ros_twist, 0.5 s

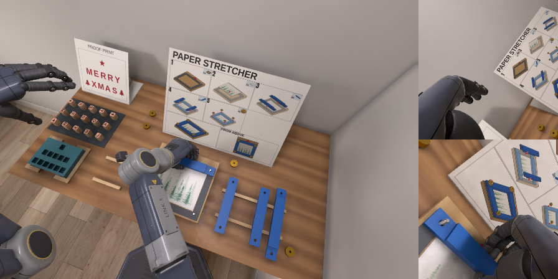R 479 36 838, 2 -30 -95, 100 3 1, 26, tips 15 25 124, 21 66 126, 4 66 125, -13 61 121, -28 62 109. L 416 304 1103, 49 -9 -87, -74 48 -47, 96, tips 15 12 123, 21 -106 124, 4 -106 125, -13 -107 122, -28 -104 102. Base. Camera 261 -104 1470, 45 12 -88, 33 -94 4

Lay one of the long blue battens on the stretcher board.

right_twist: {linear: {x: 0.001, y: 0.001, z: -0.002}, angular: {x: 0.00, y: 0.01, z: 0.00}}
right_gripper: {position: 0.011}
right_thumb: {thumb_x: 0.001, thumb_y: 0.007, thumb_z: -0.002}
right_index: {index_x: 0.001, index_y: -0.002, index_z: -0.002}
right_middle: {middle_x: 0.000, middle_y: 0.000, middle_z: 0.000}
right_ring: {ring_x: 0.000, ring_y: 0.000, ring_z: 0.000}
right_little: {little_x: 0.000, little_y: 0.000, little_z: 0.000}
left_twist: {linear: {x: 0.000, y: 0.000, z: 0.000}, angular: {x: 0.00, y: 0.00, z: 0.00}}
left_gripper: {position: 0.096}
left_thumb: {thumb_x: 0.000, thumb_y: 0.000, thumb_z: 0.000}
left_index: {index_x: 0.000, index_y: 0.000, index_z: 0.000}
left_middle: {middle_x: 0.000, middle_y: 0.000, middle_z: 0.000}
left_ring: {ring_x: 0.000, ring_y: 0.000, ring_z: 0.000}
left_little: {little_x: 0.000, little_y: 0.000, little_z: 0.000}
cmd_vel: {linear: {x: 0.000, y: 0.000}, angular: {z: 0.000}}
